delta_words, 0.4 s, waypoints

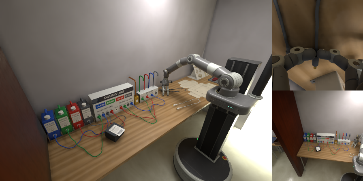R 361 820 1459, -8 100 -5, 8 -5 -100, 1, tips 0 -16 157, 30 109 169, 0 8 159, -30 108 170. Base. Camera 841, -1 48 88, 100 1 0

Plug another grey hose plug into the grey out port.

R right 14 up 77 near 19 cw 7 close 1t500510495i500489506m500484490r500491506 B500500500
